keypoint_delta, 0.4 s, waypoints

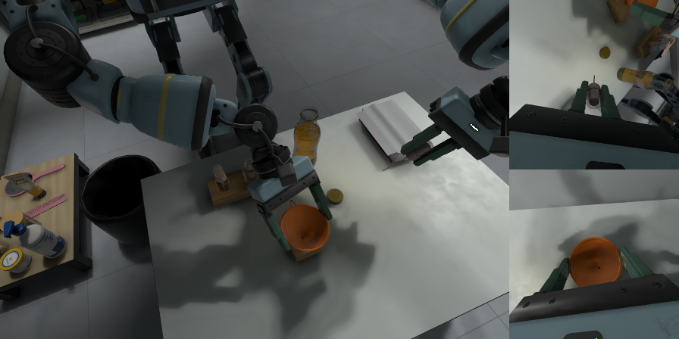R 56 472 193, 40 71 -58, -83 0 -56, 88. L 271 427 317, -50 86 6, -73 -46 51, 23. Base. Camera 565, -6 82 57, 100 8 0

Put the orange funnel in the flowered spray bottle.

R500483500496500498504500503 L500500500507504495493495505 B500500500
